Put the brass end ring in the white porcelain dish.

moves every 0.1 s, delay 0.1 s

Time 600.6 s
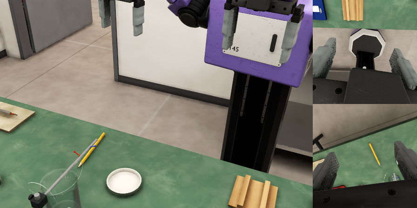C534 R479580459500600500584500446094e482543541 L547564388500600500415500553094e603543441

hold
R500501498500499501500
R499502496501496502497
R497504491501492504500
R495506485502487507497
R494509480502483509500
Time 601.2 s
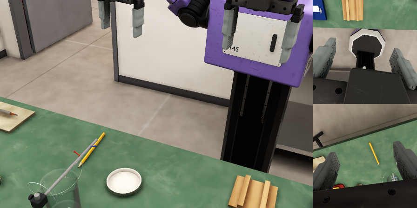C534 R479581458497600501587503451088e482543540 L547564388500600500415500553094e603543441

R493511476503480512500
R492512474503478512500 L501500500
R492511473503477513495
R491511472503477513500e498510476
R492511472503477513497
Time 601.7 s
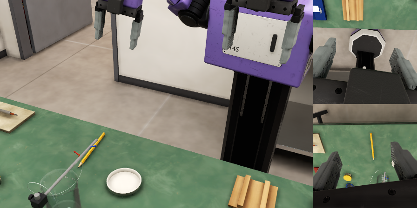C534 R476585448482598502596518477083e483544531 L547564388500600500415500553094e603543441

R491512472503477513500
R491512472503477513497
R491512472503477513500
R492511471502476513500
R492511471502476513500
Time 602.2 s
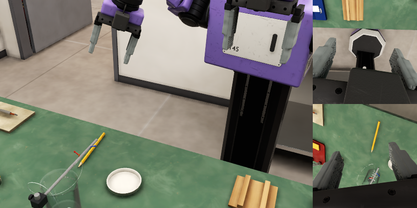C534 R472590437465594498593535508077e483548522 L547564388500600500415500553094e603542441

R492511471502476513495e497516484
R492511471503477513500e497517484
R491511471503477513497
R491511470503477514500
R492510470503476514500
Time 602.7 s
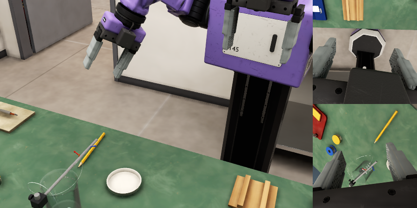C534 R469594426452587489579549537069e482553515 L547564388500600500415500553094e603543441

R492511470503476513500
R492510470502476513495
R492511471502477513500e495517491
R492512471502477513500e495518492
R493513470503477513500e496518491
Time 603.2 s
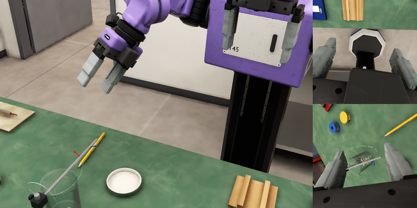C534 R466598414443578475553559561064e481559510 L547564388500600500415500553094e603543441

R492514470503476513496e496517493
R493517470503476513500e496517494
R493520471503476513500e495518495
R493524472502477513500
R493528474502478512500
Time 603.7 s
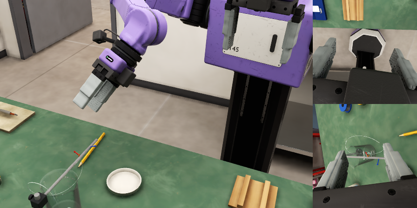C534 R463605402440569460521562576060e480566507 L547564388500600500415500553094e603543441

R494528478502482510500
R496524484501486508500
R498516490500491505500
hold
hold
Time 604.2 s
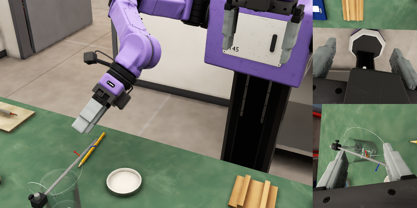C534 R461614395442563449497561579060e479572505 L547564388500600500415500553094e603543441

R500500500500499500500
hold
hold
hold
R498504496500500500487
R495509492500500500464
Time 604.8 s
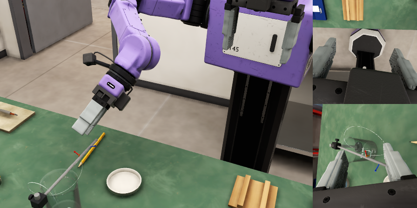C534 R461614395442563448496561579059e478572505 L547564388500600500415500553094e603543441

R493517485500499500500
R491522481e506518486
R491521482e507517485
R493518485
hold
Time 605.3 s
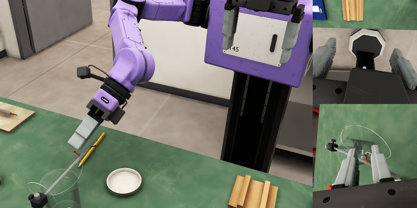C534 R458621389443564448495561579024e480577501 L547564388500600500415500553094e603543441

R499505496499499500497
hold
hold
R499500500500500500500
hold
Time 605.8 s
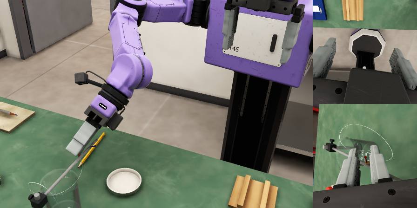C534 R457623387443563447495561579021e481578499 L547564388500600500415500553094e603543441

hold
hold
R502500500
R504501500500500500495
hold
hold
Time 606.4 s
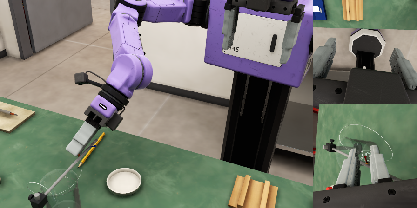C534 R458623387443563447495561579016e482578499 L547564388500600500415500553094e603543441

hold
R501500500500500500492
hold
hold
hold
R498498501
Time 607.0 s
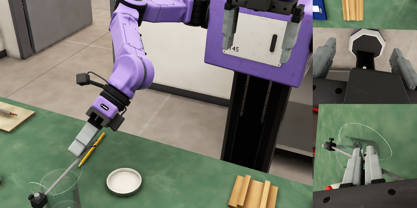C534 R458623387443563447495561579009e482578499 L547564388500600500415500553094e603543441

R495496503
R491493505
R489492506
R489492509501500499500
R491494513502500497500
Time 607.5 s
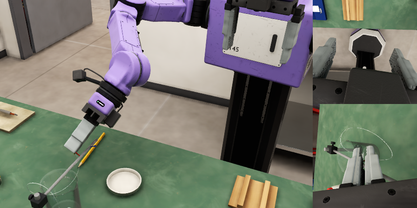C534 R456622388443563447495561579009e481578500 L547564388500600500415500553094e603543441

R497499522505500493500
R504504530508500488500e486498521
R510509537510500485500
R514510541511500483500
R516512540511500482500
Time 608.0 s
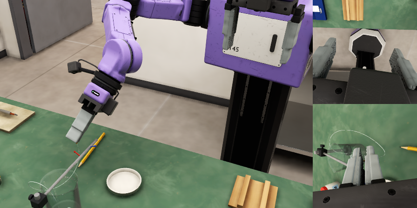C534 R456622398452574453502555584009e476576507 L547564388500600500415500553094e603543441

R519512536511500481500
R523515527512500481500
R527516517512501482500e500505498
R533518503512501482500
R537521490511500483500
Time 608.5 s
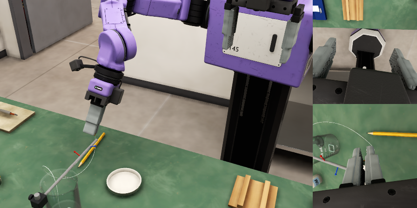C534 R464627410471589465514540591009e473575513 L547564389500600500415500553094e603543441

R538523477510500484500
R537525467508500486500
R533525460507500489500
R528525457505500491500
R522520463504500493500
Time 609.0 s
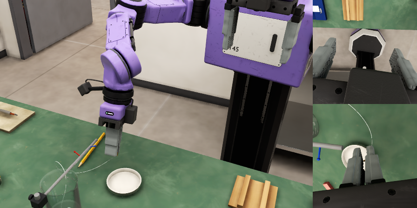C534 R478637400490597477521525595009e482580498 L547564388500600500415500553094e603542441

R516515471
R510509483501500498500
hold
hold
hold
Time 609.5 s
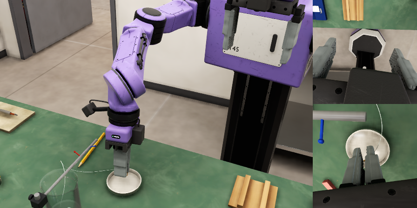C534 R483642391495598480522520595009e496586485 L547564388500600500415500553094e603542441

R499500500
hold
R498502500
R497507500
R496512500499501500500
R497515500
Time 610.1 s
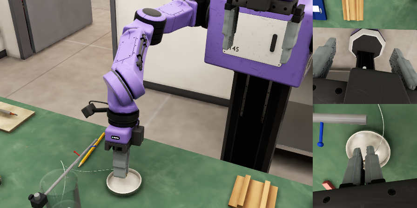C534 R483643391495598480522521595009e496586485 L547564388500600500415500553094e603542441

R498513500
hold
hold
hold
hold
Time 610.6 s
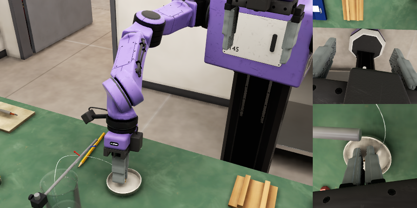C534 R482647390495598479523521595009e496588485 L547564388500600500415500553094e603542441

R500500500500500500507
hold
hold
hold
R500499501
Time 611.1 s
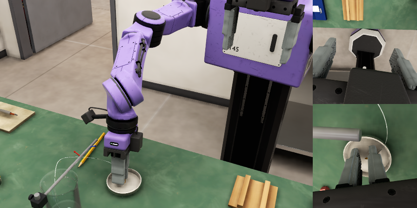C534 R482647390495598479523521595016e496588485 L547564388500600500415500553094e603542441

R500494501
R500486501500500500515e498497501
R502473503
R503461506500500500524
R504453510
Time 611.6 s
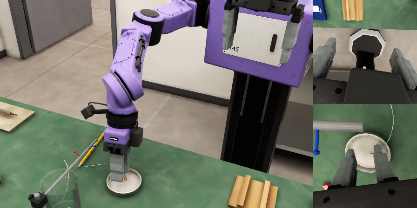C534 R482642391495598479523521595046e495587485 L547564388500600500415500553094e603542441

R505451512500500500508
R505458511
R503468509
R502481505
hold
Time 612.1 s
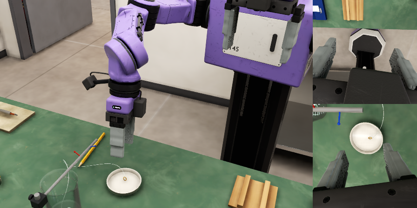C534 R484626395494598479522522595060e491578490 L547564388500600500415500553094e603542441

hold
hold
hold
hold
hold
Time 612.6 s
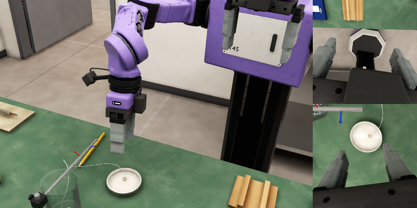C534 R484624395495598479522521595060e491576490 L547564388500600500415500553094e603542441

hold
hold
hold
hold
hold
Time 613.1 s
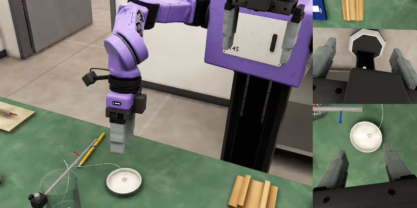C534 R484624395495598479522521595060e491577490 L547564388500600500415500553094e603542441

hold
hold
hold
hold
hold
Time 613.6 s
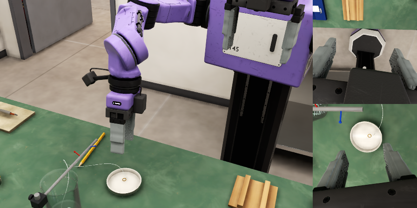C534 R484624395495598479522521595060e491577490 L547564388500600500415500553094e603542441

hold
hold
hold
hold
hold
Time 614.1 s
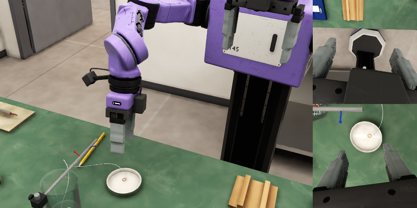C534 R484624395495598479522521595060e491577490 L547564388500600500415500553094e603542441

done
